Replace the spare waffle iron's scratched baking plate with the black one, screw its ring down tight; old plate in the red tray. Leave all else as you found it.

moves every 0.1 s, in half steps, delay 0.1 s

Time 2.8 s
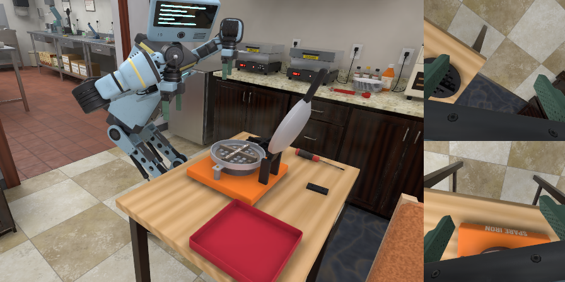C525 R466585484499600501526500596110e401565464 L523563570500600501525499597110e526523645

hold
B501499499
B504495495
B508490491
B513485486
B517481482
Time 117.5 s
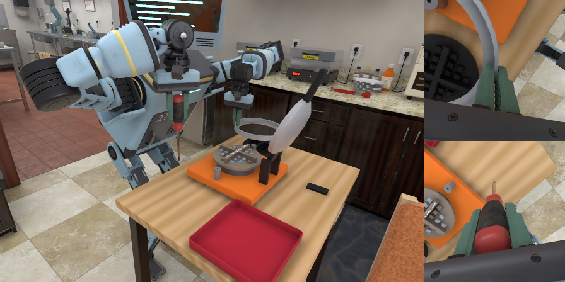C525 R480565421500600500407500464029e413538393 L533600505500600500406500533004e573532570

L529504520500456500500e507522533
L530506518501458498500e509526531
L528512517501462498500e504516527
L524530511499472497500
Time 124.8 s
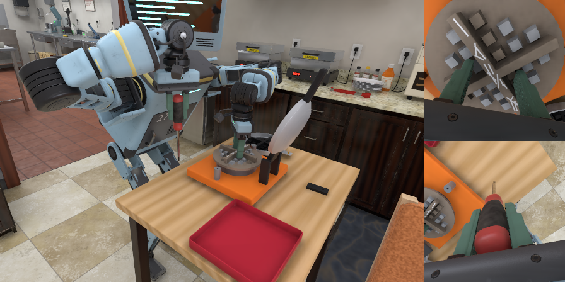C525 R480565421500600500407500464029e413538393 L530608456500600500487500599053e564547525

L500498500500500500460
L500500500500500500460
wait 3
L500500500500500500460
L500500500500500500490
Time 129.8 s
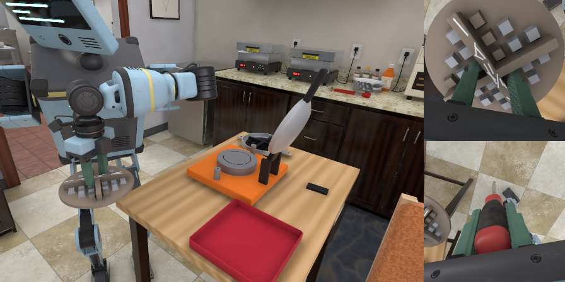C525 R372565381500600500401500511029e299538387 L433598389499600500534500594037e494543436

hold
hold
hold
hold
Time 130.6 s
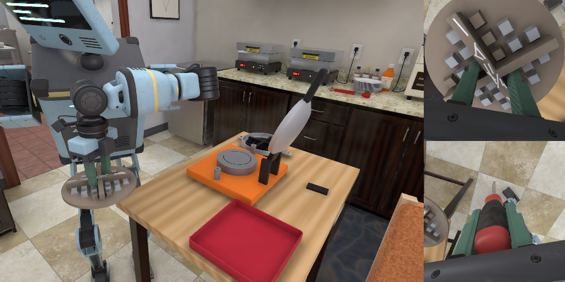C525 R372565381500600500401500511029e299538387 L436598389499600500534500594037e497543438

L583506485500494500500
L597508481500494500500
L605508482500494500500
L606506481501494498500
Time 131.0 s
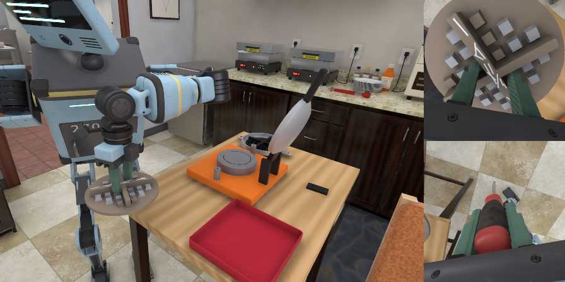C525 R372565381500600500401500511029e299538387 L455601385499600500530500595037e508547444

L606506481501494498500e537510531
L606508481498494499500e533506530
L606508481498494499500e529508526
L606508481500494500500e522508521
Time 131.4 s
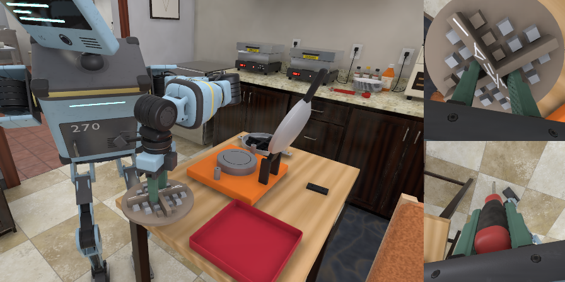C525 R372565381500600500401500511029e299538387 L476603382499600500527500596037e514549449

L603508482500494500500
L603508482
L606506481499494497500
L606508481
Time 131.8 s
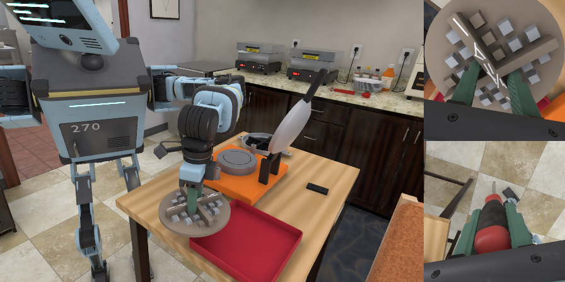C525 R372565381500600500401500511029e299538387 L502606377499600500523500597037e518552453

L604508480500494500500
L599508482500494500500
L583508485
L563512488499496497500
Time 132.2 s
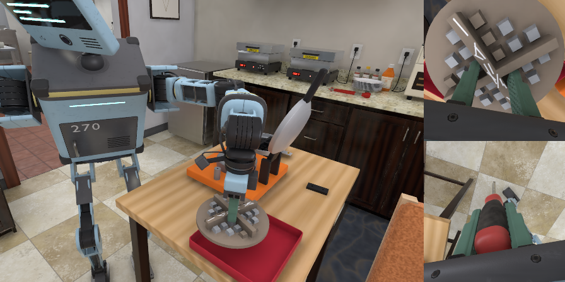C525 R372565381500600500401500511029e299538387 L522608374499600500519500598037e517555451

L533516491
L510516495
hold
L496500500
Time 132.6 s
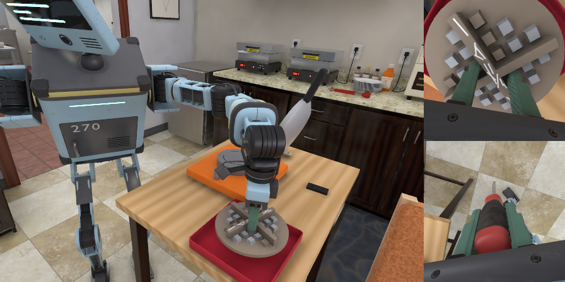C525 R372565381500600500401500511029e299538387 L531612372500600500517500599037e514558448

hold
hold
L495500502
L491508507
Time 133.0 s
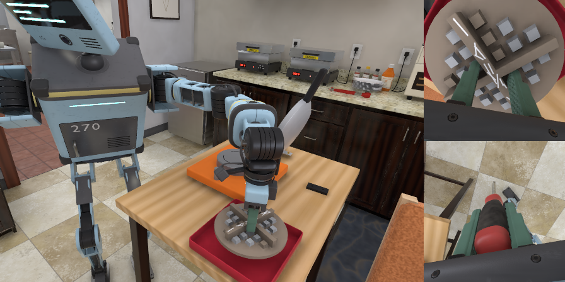C525 R372565381500600500401500511029e299538387 L531613372500600500517500599037e514558448

L493524506
L497534503
L497530501
L497518501
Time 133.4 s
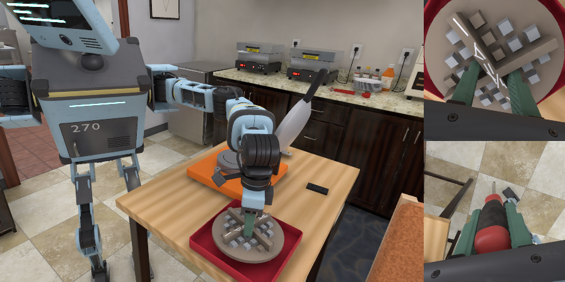C525 R372565381500600500401500511029e299538387 L530619373500600500517500599037e516561449

L499506502
hold
hold
hold
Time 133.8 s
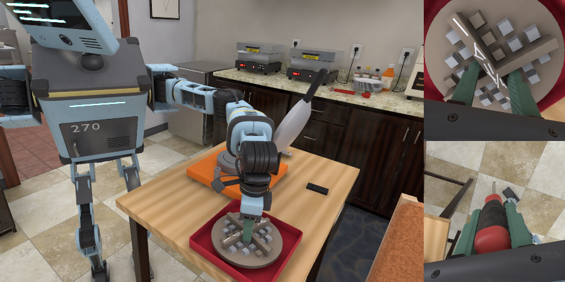C525 R372565381500600500401500511029e299538387 L530622374500600500517500599037e516562449

L500496500
L500498500
L498500499
L498500499
L500502500
L500504500
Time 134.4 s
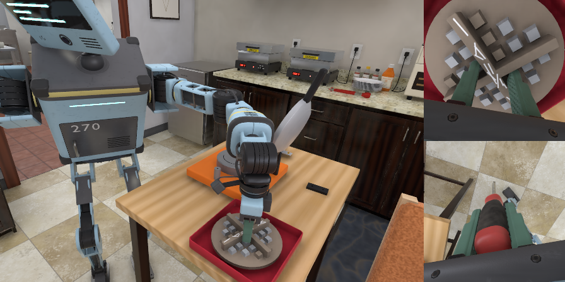C525 R372565381500600500401500511029e299538387 L529622373500600500517500599037e516562449

L499504502
L499504502
L500496500
hold
hold
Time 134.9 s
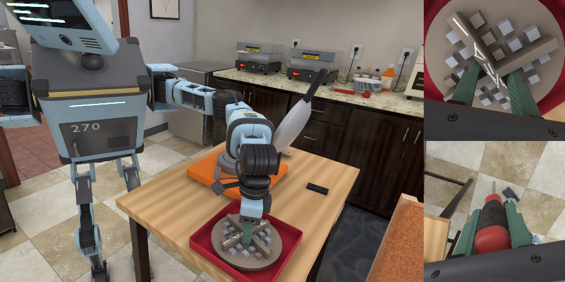C525 R372565381500600500401500511029e299538387 L530623373500600500517500599037e516563449

hold
hold
hold
L500500500500500500520
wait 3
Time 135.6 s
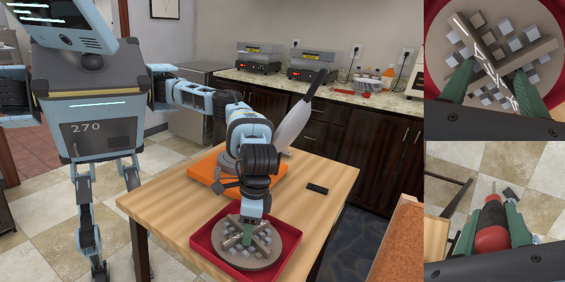C525 R372565381500600500401500511029e299538387 L530623373500600500517500599057e516563449

L500498500
L499488502
L499476502
L502456501
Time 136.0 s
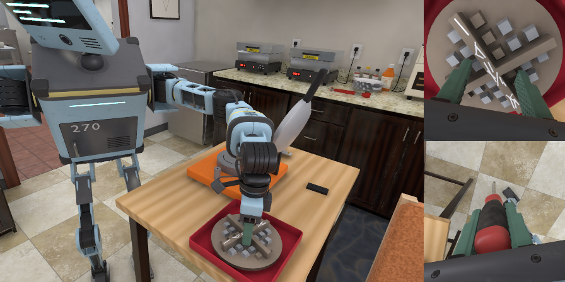C525 R372565381500600500401500511029e299538387 L529621373500600500517500599057e516562449

L500438500
L494420504500496500500
L487416512500488500500
R500500500500504500500 L472444528499472502500
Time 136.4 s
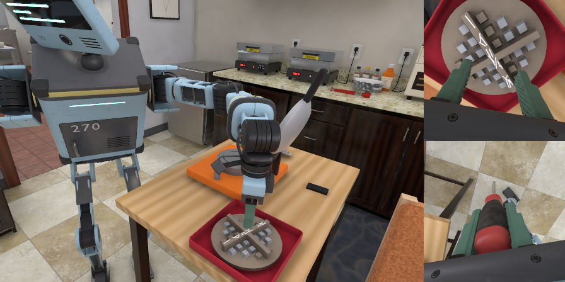C525 R372565381500600500401500511029e299538387 L529607374500600500514500599057e516556450

R500500500500508500500 L456480543499458502500
R502500501500514500500 L450500553500448500500
R501498503500518500500 L444504556502444501500
R499498502500520500500 L442506557501442503500
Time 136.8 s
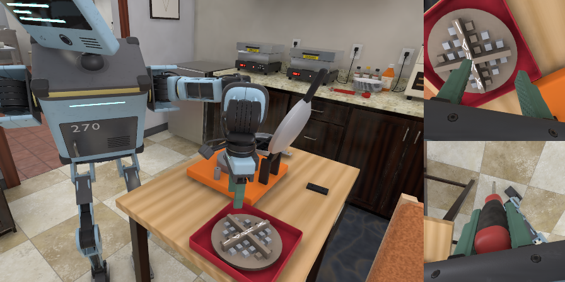C525 R372565381500600500402500519029e299538387 L519602384501600499482501598057e523552459

R500498500500520500500 L439506558501442503500e524490543
R500500500500520500500 L441504559501442503500
R500500500500520500500 L442504555501444503500
R500500500500520500500 L446506552502448501500
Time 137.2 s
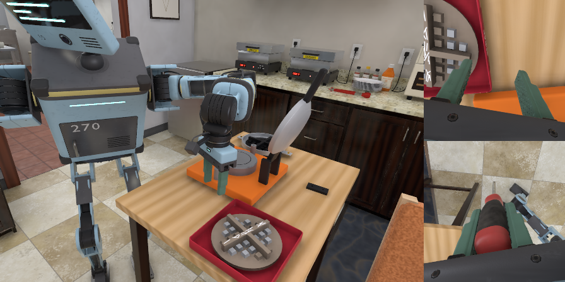C525 R372565381500600500407500536029e299537387 L505603397500600499438501578057e529550470

R502498501500520500500 L452504546500452500500
R502498501500520500500 L462502539500460500500
R500500500500518500500 L470502529501470503500
R500500500500514500500 L479502520501480503500
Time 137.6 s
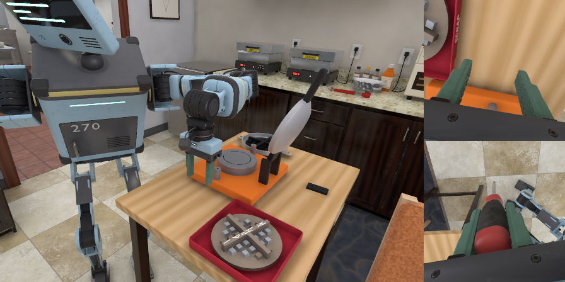C525 R372565382500600500413500549029e299537387 L496604406500600499417501556057e531550474

R500500500500510500500 L489502513500488500500
L494500504500494500500
L497500501
hold
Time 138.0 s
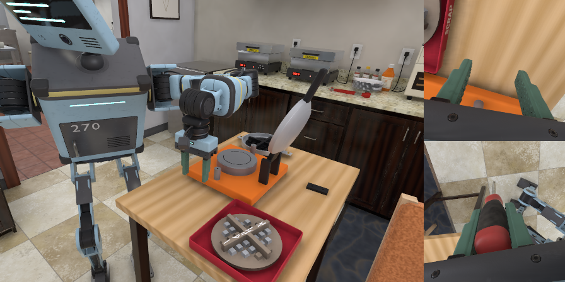C525 R372565382500600500415500553029e299536387 L494604408500600499414501551057e531550475

hold
B500501503
B499505512
B498511524
R503498503 B497517537
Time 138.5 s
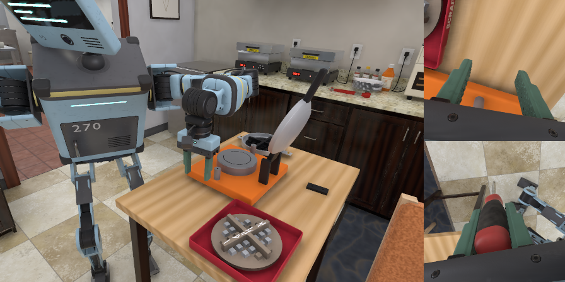C525 R376565382500600500414500551029e302536386 L497604411500600500413501549057e532550478

B496521549
B496525558
B495528566
B494531571
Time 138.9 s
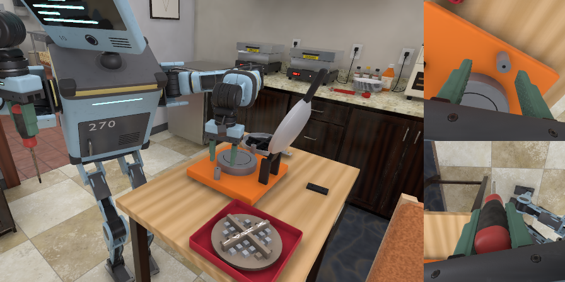C525 R402565387500600500407500537029e325536380 L518604434500600500406501535057e541550503

B493532574
B493532575
B493531574
B494530570
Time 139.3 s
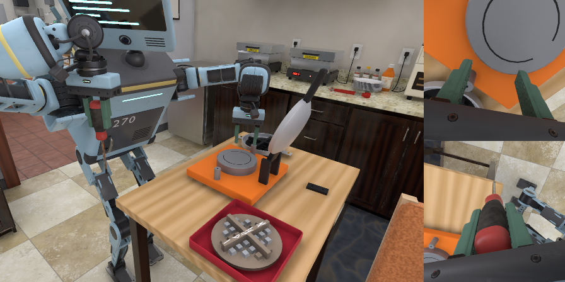C525 R438565402500600500401500515029e364536378 L540604474500600499401500513057e547550545

B495528564
B495524556
B496519546
B497514534
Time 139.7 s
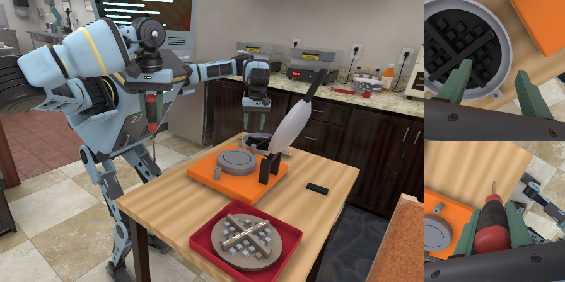C525 R465565420500600500400500496029e398536383 L551604510500600499400500494057e544550583

B499509522
B500504509
hold
hold
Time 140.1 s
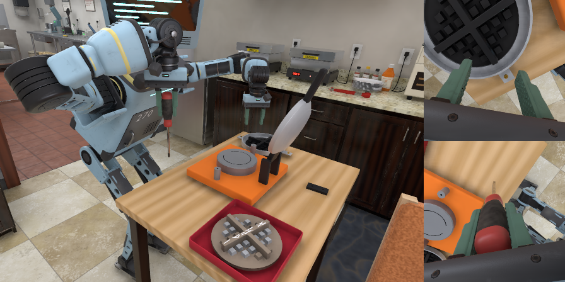C525 R472565426500600500400500490029e410536386 L553604521500600499401500489057e541550597

hold
hold
hold
hold
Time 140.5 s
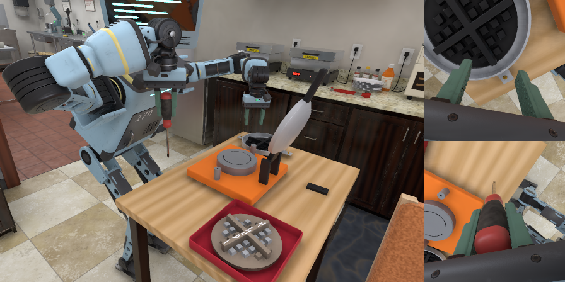C525 R471565426500600500400500491029e410536386 L553604520501600500401500489057e541550596

hold
L506504496
L515508493
L528518487
L539524481
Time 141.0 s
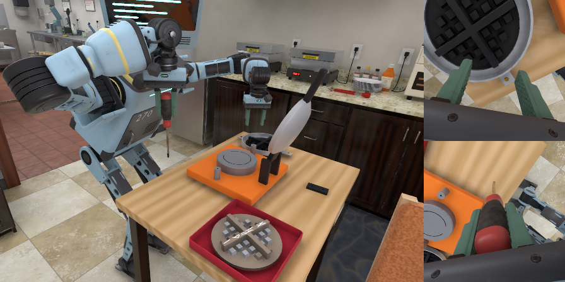C525 R471565426500600500400500491029e410536386 L554605519500600500401500489057e542550595

L543526478
L540524479
L530518484500500500500
L519512490
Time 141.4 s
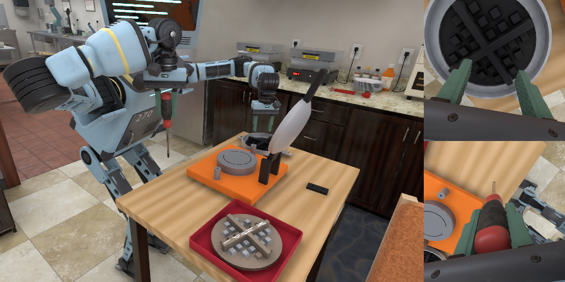C525 R471565426500600500400500490029e410536386 L564611515500600500401500489057e544554588

L510504495
hold
L500500500
hold
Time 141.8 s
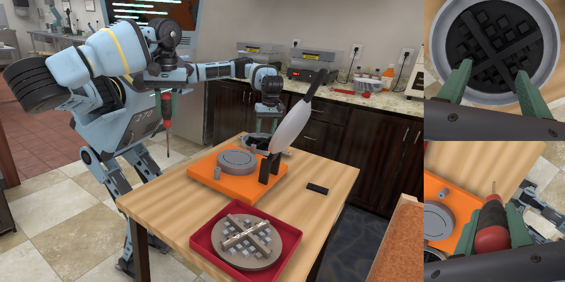C525 R471565426500600500400500490029e410536386 L566612514500600500401500489057e544554587

L500502500
L500508500
L500516500
R500500500 L499530502
L499540502500500500497
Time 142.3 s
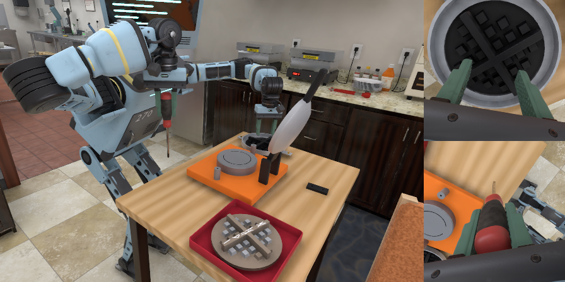C525 R471565426500600500400500490029e410536386 L566613514500600500401500489057e544555587

L500540500
L500534500
L501526498e501506498
L500520500e501504498
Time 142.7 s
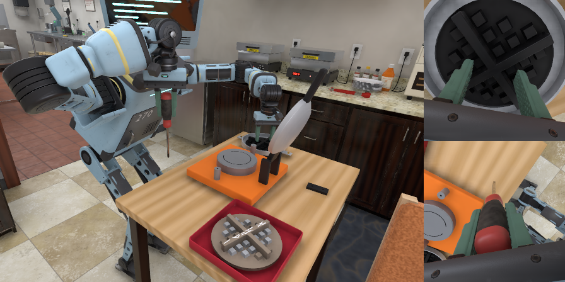C525 R471565426500600500400500490029e410537386 L566622514500600500401500489054e544559587

Le500500500
L500502500
hold
L500500500500500500460
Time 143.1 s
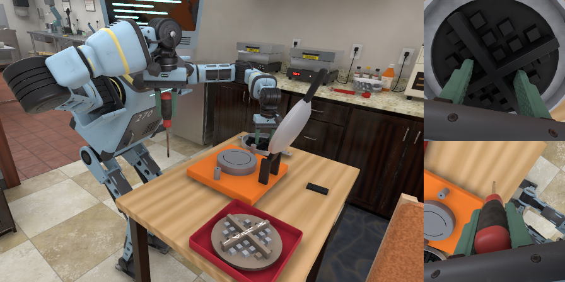C525 R471565426500600500400500490029e410536386 L566624514500600500401500489054e544559587

L500500500500500500460
L500500500500500500460
L500500500500500500490
L500500500500500500490
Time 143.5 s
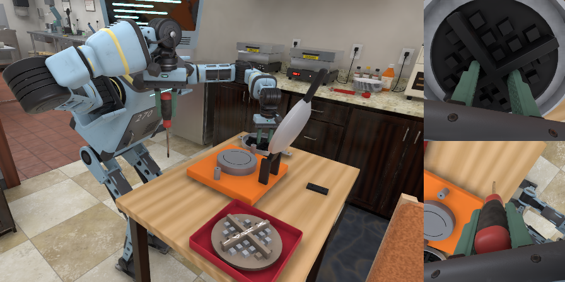C525 R471565426500600500400500490029e410537386 L565624514500600500401500489037e544559587

L500500500500500500490
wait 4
L500490500
L500482500
L501472498
L501470498
L500474500
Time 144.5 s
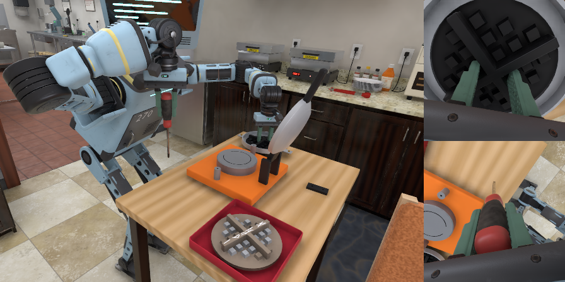C525 R471565426500600500400500490029e410537386 L566621514500600500401500489037e544557587

hold
hold
hold
L498484499
L498468499
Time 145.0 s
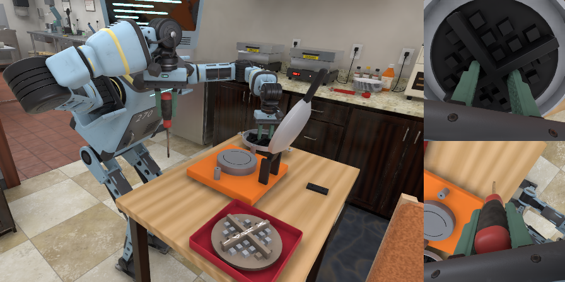C525 R471565426500600500400500490029e410537386 L566620514500600500401500489037e544557587

L500446500
L500430500
L497420497500502500500
L493422491500506500500
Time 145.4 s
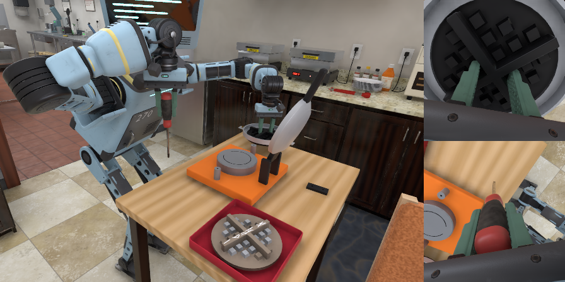C525 R471565426500600500400500490029e410536386 L566610514500600500401500489037e544553587

L485442477500518500500
L476468463500530500500e500480468
L470486454500534500500e501490464
L471492453500536500500e501496464
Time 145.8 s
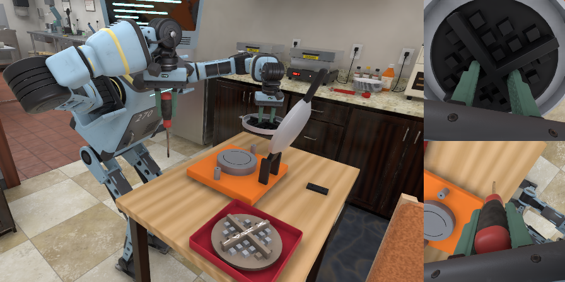C525 R471565426500600500400500490029e410536386 L562598509499600500400499502037e543548583

L470498454500536500500e501498460
L468498454498536499500e499494457
L468496454500536500500
L471492453500536500500
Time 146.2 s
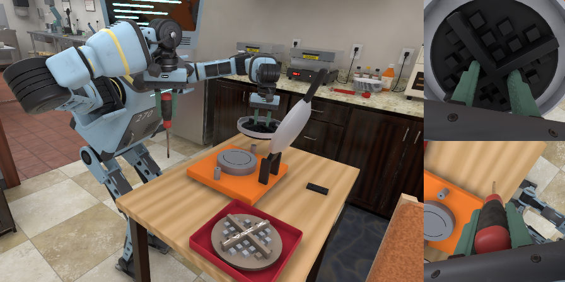C525 R471565426500600500400500490029e410537386 L556599499499600500404499529037e544547574

L470498454500536500500
L468496454498536499500
L468496454498536499500
L471496453500536500500
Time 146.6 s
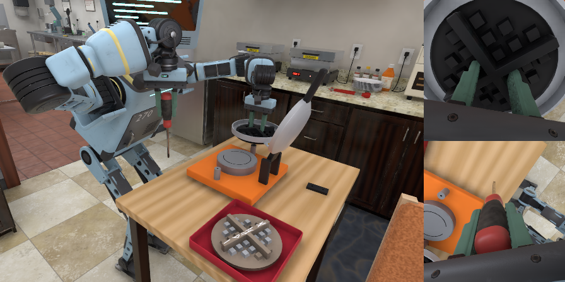C525 R471565426500600500400500490029e410536386 L550598488499600500416499555037e543547565

L471496453501536498500
L468496454501536498500
L468496454500536500500
L470496454497534501500
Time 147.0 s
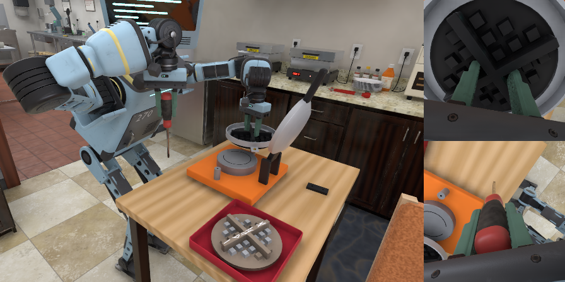C525 R471565426500600500400500490029e410536386 L543599478500600501435500576037e541548554

L470496454498534499500
L468496454500536500500
L469496452500536500500
L471496453500536500500
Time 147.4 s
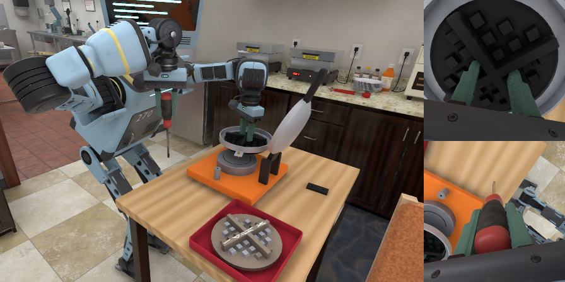C525 R471565426500600500400500490029e410536386 L537599467500600500458500591037e537549544

L473496460500532500500
L477498465498526499500
L485508477498518499500
L492518488500512500500
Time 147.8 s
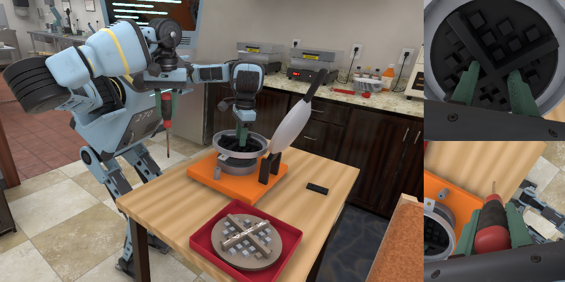C525 R471565426500600500400500490029e410536386 L531599458500600500481500598037e533550535

L496520494
L499516497
L500508500
hold
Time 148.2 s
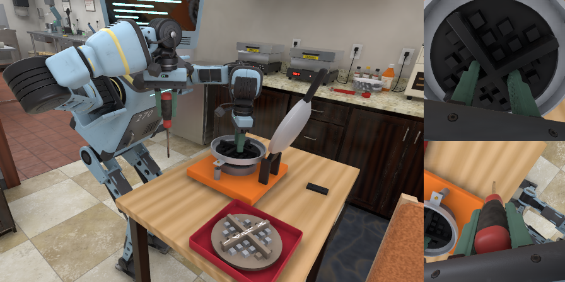C525 R471565426500600500400500490029e410536386 L530605456500600500487500599037e533553533

L499494502
hold
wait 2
L499496502500502500500
L499498504500504500500e501492503
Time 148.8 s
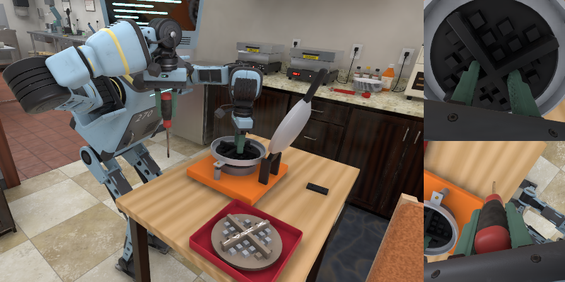C525 R471565426500600500400500490029e410536386 L530605456500600500487500599037e533553533

hold
L499496502
hold
L497498501
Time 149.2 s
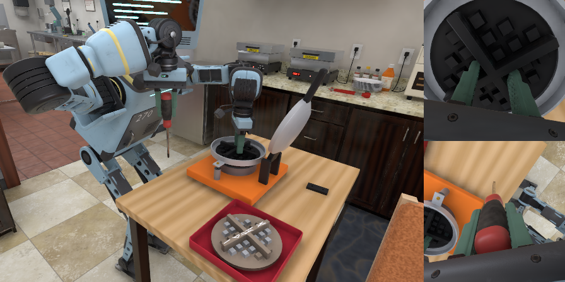C525 R471565426500600500400500491029e410537386 L530605457500600500488500599037e533552533

hold
L500496500
hold
hold
